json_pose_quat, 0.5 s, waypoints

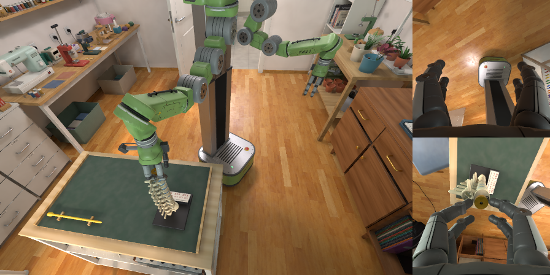R 247 -785 353, 0 0 -100, -67 75 0, 28, tips 18 -22 146, 18 22 147, -18 22 147, -18 -22 147. L 469 195 240, 0 0 -100, 0 -100 0, 126, tips 18 74 147, 18 -74 147, -18 -74 147, -18 74 147. Base. Camera 612 -943 877, -46 51 -72, 78 63 -6
{"right": {"position": [0.247, -0.785, 0.353], "rotation": [0.000, 0.356, -0.934, 0.001], "gripper": 0.028, "thumb": [0.018, -0.022, 0.146], "index": [0.018, 0.022, 0.147], "middle": [-0.018, 0.022, 0.147], "ring": [-0.018, -0.022, 0.147]}, "left": {"position": [0.469, 0.195, 0.240], "rotation": [0.001, -1.000, 0.000, 0.000], "gripper": 0.126, "thumb": [0.018, 0.074, 0.147], "index": [0.018, -0.074, 0.147], "middle": [-0.018, -0.074, 0.147], "ring": [-0.018, 0.074, 0.147]}, "base": [0.000, 0.000, 0.000]}

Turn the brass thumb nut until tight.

{"right": {"position": [0.243, -0.783, 0.353], "rotation": [0.000, 0.441, -0.897, 0.000], "gripper": 0.025, "thumb": [0.018, -0.020, 0.147], "index": [0.018, 0.019, 0.147], "middle": [-0.018, 0.019, 0.147], "ring": [-0.018, -0.019, 0.147]}}
